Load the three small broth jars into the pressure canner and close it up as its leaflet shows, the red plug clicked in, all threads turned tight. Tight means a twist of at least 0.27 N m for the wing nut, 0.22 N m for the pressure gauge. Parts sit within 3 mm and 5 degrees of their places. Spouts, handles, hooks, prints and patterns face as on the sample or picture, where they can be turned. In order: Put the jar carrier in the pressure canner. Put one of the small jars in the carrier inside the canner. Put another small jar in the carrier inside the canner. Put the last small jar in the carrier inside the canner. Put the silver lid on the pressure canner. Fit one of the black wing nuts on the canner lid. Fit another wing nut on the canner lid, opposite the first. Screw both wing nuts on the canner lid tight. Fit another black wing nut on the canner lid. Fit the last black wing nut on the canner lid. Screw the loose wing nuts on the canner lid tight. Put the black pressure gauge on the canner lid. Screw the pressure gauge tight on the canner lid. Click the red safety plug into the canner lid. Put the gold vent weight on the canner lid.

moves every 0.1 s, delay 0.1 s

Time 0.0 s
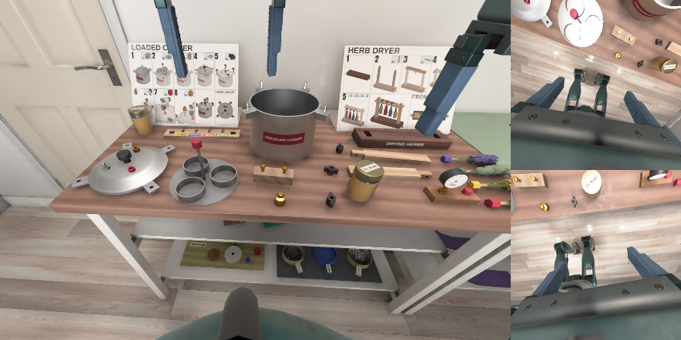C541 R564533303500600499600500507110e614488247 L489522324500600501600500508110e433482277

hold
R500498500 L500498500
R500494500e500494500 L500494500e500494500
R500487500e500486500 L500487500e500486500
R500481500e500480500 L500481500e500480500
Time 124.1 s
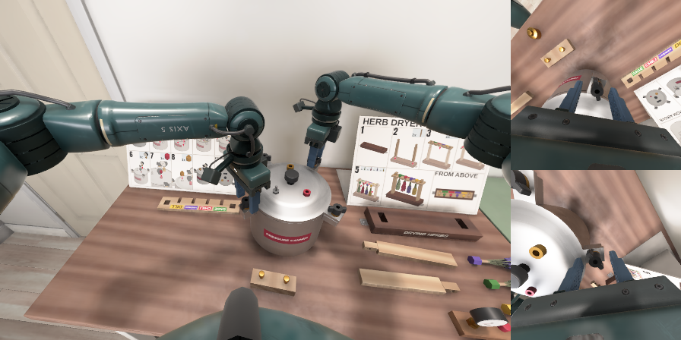C541 R544598370500600500546500589048e586536308 L494597329500600500434500575048e425535303

R499500500500439500500 L500500500500439500500
R500500500500438500500 L500500500500439500500
R500500500500438500500 L500500500500439501500
R500500500501439500500e501500500 L500500500500439501500
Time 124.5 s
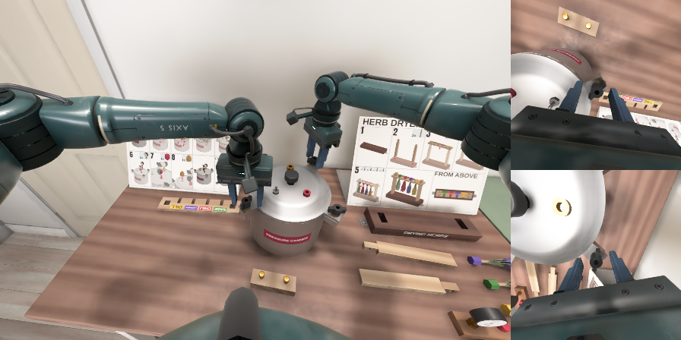C541 R544598370500600499461501592048e586537309 L494598330501600501400501497048e425533303

R500501500501442500500 L500500500500441500500
R500500500500447500500 L500500500500446500500
R500500500500466500500 L500500500500466500500
L500500500500488500500
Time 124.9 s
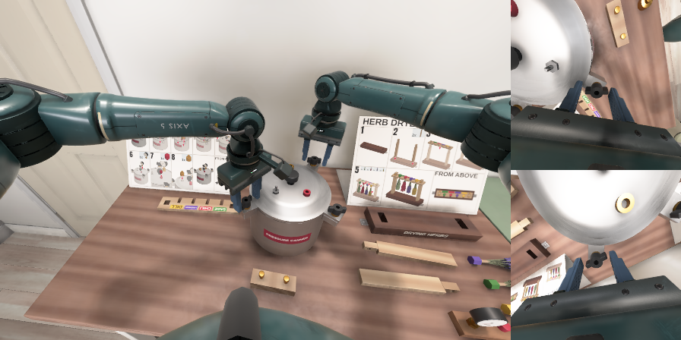C541 R544598370500600500406500533048e586537309 L494597330500600501436501423048e425532303

R500500500500498500500
hold
hold
R500500499500500500460 L500500500500500500460
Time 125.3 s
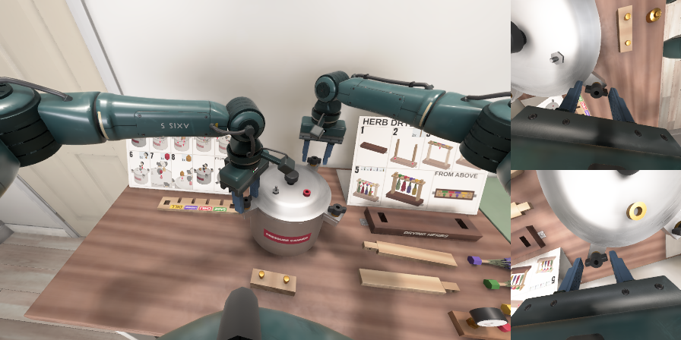C541 R544598370500600500402500522048e586538309 L494597330500600501444501417048e425531303

R500500499500500500460 L500500500500500500460
R500500500500500500460 L500500500500500500460
R500500501500501500460 L501500501500500500490
R500500501500504500500 L501500501500502500490
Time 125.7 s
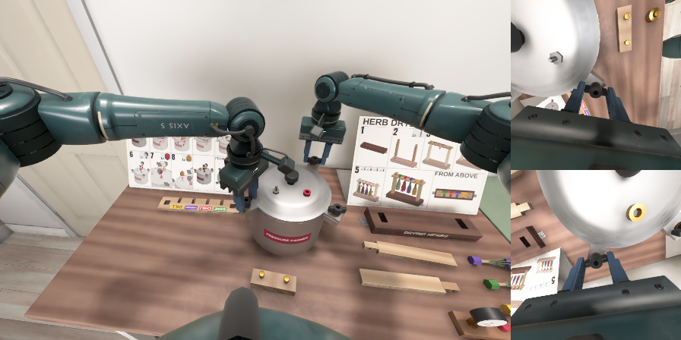C541 R543598370500600500402500522039e586538309 L494597329499600501444500417038e425531303

R501500501500522500500 L501500501500515500490
R501500501500542500500e500495499 L501500501500531499500
R501500500500554500500 L501500501500546499500
R501500500500560500500 L501500501500556499500
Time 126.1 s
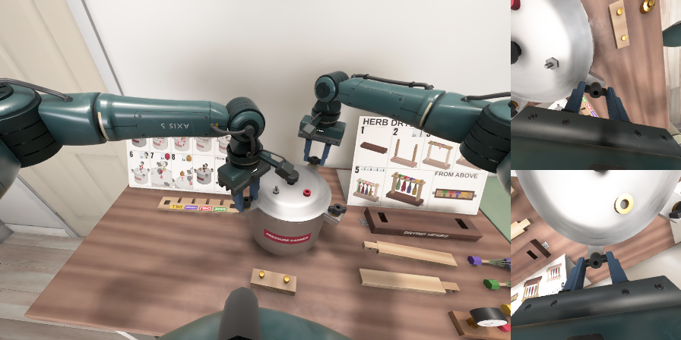C541 R543598370500600500413500550038e586537309 L494597329500600501428500430038e425532303

R501500500500561500500 L501500501500561499500
R502500500500562500500e500496500 L501500501500562499500e498501500
R502500500500561500500 L501500501500562499500
R502500500500561500500 L502500501500562499500
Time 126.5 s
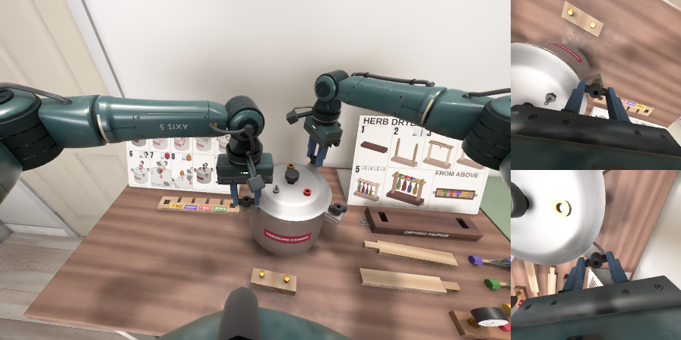C541 R543598370500600500482500598039e586536308 L494597329500600501400500506038e425533303

R502500500500561500500e500498500 L502500501500562499500
R502500499500562500500 L502500501500562499500
R502500499500562500500e501496499 L502500500499562499500
R502500499500561501500 L502500500499562499500
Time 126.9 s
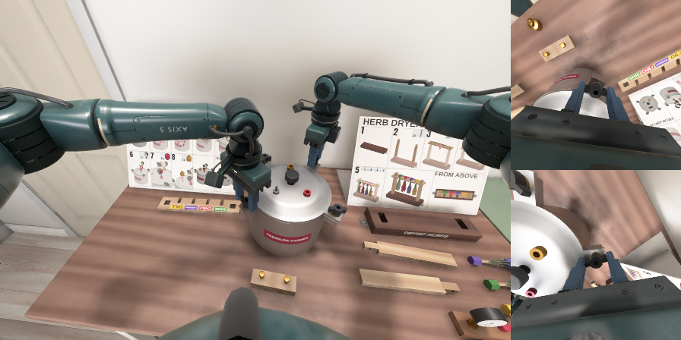C541 R544598370500600500564500577039e586536309 L493598329500600501441499581038e425535303

R502500499500561501500e501497500 L502500500499562499500
R501500498500561500500 L502500500499560500500
R501500498500560500500e500494499 L502500499499552500500
R501500498500561501500 L502500499499542500500
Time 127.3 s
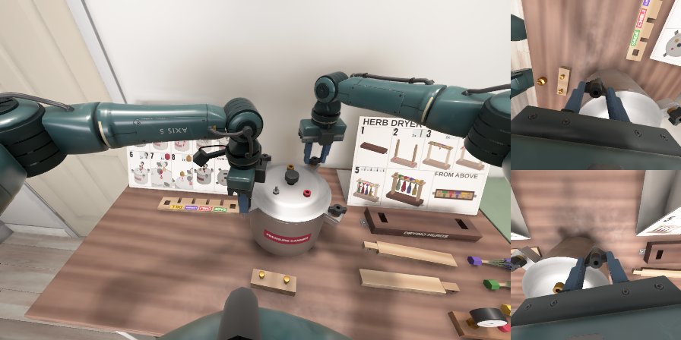C541 R544599370500600500600500499039e586535308 L493598329500600501523499597038e424536303

R501500498500561501500 L502500499499525500500
R501500498500561501500
R500500498500561501500e500495500
R500500498500560501500
